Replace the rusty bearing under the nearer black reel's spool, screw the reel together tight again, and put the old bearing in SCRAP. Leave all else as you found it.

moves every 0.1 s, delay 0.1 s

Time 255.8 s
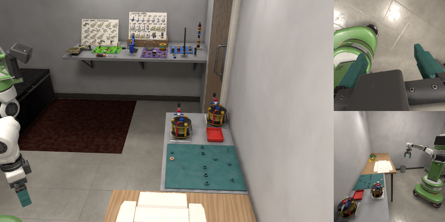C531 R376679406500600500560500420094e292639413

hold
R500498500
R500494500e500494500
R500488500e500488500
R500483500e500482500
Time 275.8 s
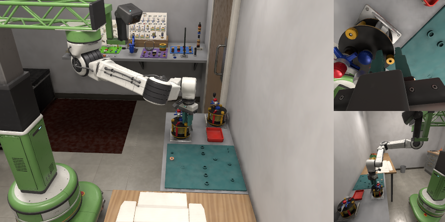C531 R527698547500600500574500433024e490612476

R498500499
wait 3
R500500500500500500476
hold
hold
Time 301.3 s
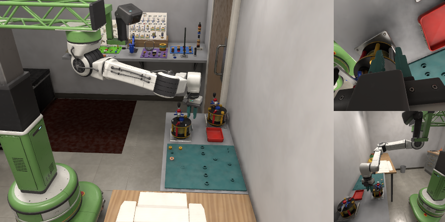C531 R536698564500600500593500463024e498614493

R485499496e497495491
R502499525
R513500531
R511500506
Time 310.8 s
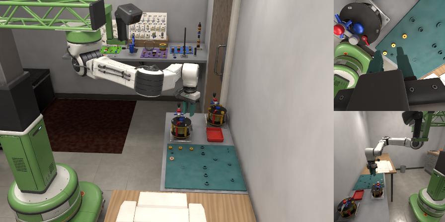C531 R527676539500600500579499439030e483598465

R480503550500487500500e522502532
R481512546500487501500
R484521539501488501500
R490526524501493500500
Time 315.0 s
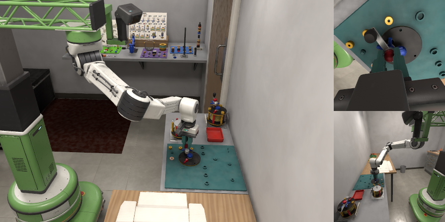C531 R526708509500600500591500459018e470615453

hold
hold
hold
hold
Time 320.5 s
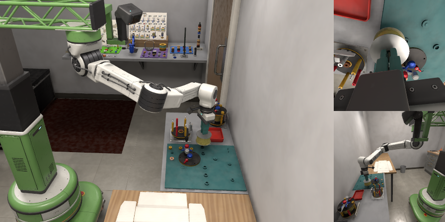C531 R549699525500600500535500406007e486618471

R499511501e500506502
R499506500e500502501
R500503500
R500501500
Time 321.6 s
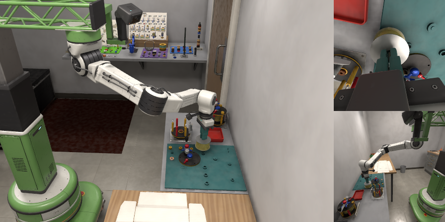C531 R549706526500600500535500406007e486622472

hold
hold
hold
hold
R499491500
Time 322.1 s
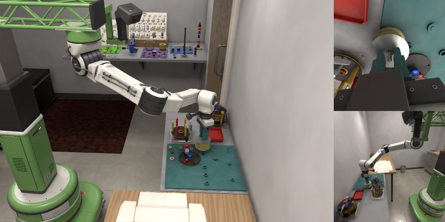C531 R549706526500600500535500406020e486622472

R499475500
R497462504
R491458510e501475494
R482465520500500500512
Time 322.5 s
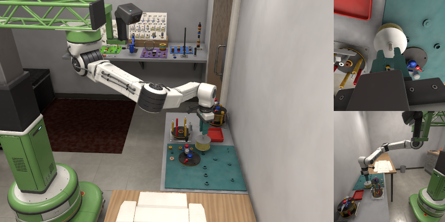C531 R547695527500600500535500406020e486617470

R473478530
R468491536
R466497538e507501510
R466501538e508503512
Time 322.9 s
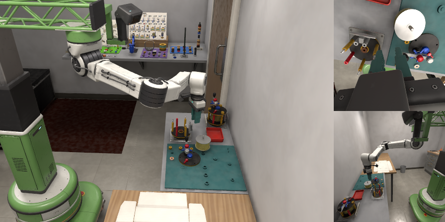C531 R536686539501600500535500406029e486612470

R466505538e508506513
R470515533e507514514
R478529524e505521514
R487542515e502527513
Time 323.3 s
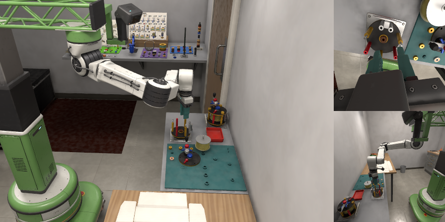C531 R523691554500600500535500406032e490615476

R494548506e499529511
R498545502e496526506
R500537499e496522505
R500526499e497515504
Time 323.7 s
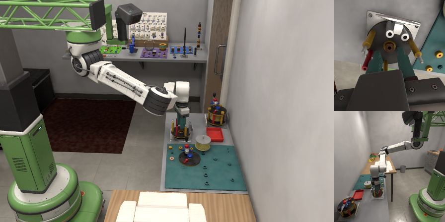C531 R521708557500600500535500406032e490626480

R500516500
R500507500
hold
hold
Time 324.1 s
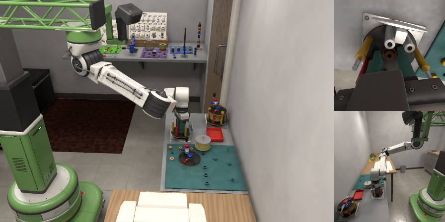C531 R521716557500600500535500406032e489631481

R500500500500500500468
hold
hold
hold
hold
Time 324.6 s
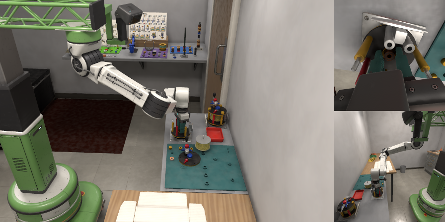C531 R521716556500600500535500406026e489631481

hold
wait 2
R500495500
R500491500
R500487500
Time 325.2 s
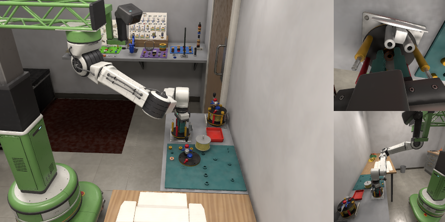C531 R521716557500600500535500406020e489631481

R500485500
R500477500
R500467500e504479495
R500459500
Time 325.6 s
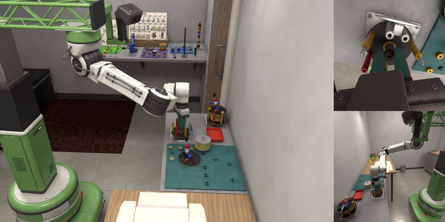C531 R521707557500600500535500406020e489627480

R503456499
R518462499
R536473498
R549486498e511487516
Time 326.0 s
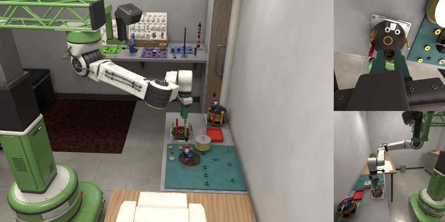C531 R526691556500600500535500406020e491617478

R555496497e513491522
R557502497
R556506496
R549518497
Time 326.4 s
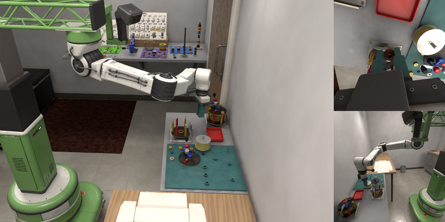C531 R549689555499600500535500406020e496614487

R539533497e508516531
R523546498
R510550499
R502535500
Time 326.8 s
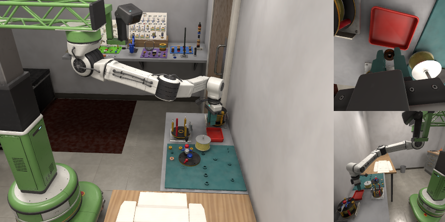C531 R563704554499600500535500406020e499620500

R499514500
hold
hold
hold
hold
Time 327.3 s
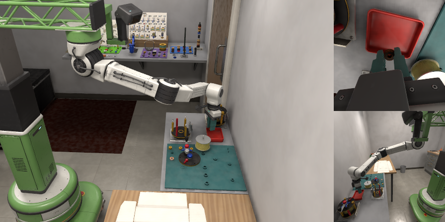C531 R563710554500600500535500406020e499626502

hold
R499500500
hold
R500500500
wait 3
R508506500
R515512499
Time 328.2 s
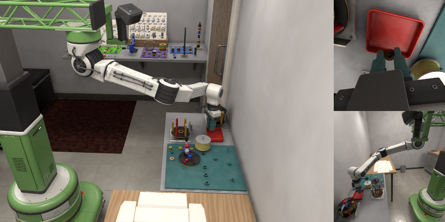C531 R563710554500600500535500406020e499626502

R512516499
R505516499
R500516500
R499515500e499506506
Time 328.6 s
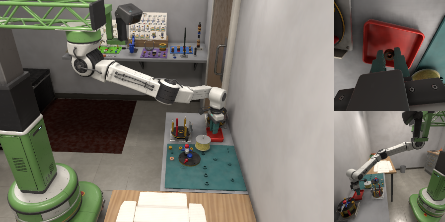C531 R567716554500600500535500406020e499630509

R500511500e500503506
R500507500500500500512
R500503500
R500501500
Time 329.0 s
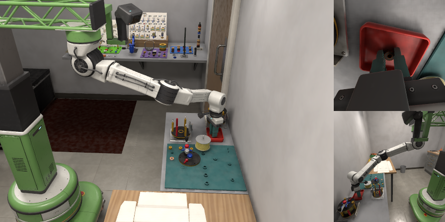C531 R567721554500600500535500406020e499632512

hold
hold
hold
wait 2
R500485500
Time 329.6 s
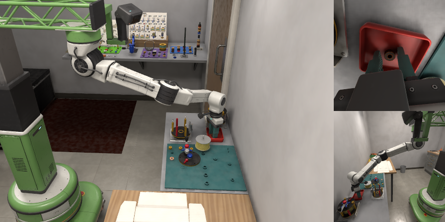C531 R567722554500600500535500406032e499632512

R500469500
R500455499e504475481
R498449498e504470479
R492447494e501469473
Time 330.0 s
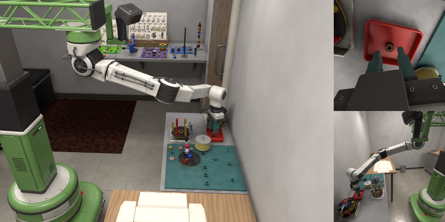C531 R567711554500600500535500406032e500626507

R484451487e496471465
R474463477
R465477470
R460490465
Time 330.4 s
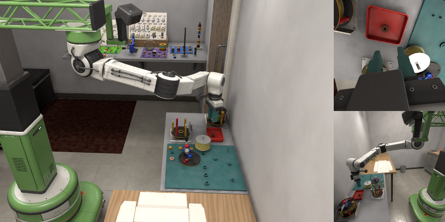C531 R561691548501600500535499406032e498615492

R458497463
R458501463e471497454
R458502464e469496457
R457501464e466497459
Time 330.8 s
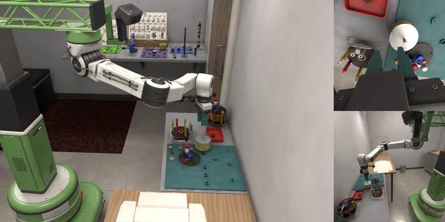C531 R544688533501600500535500406032e487613471

R457501463e463497460
R458501463e461497463
R458502464e459498466
R459506465e458498469
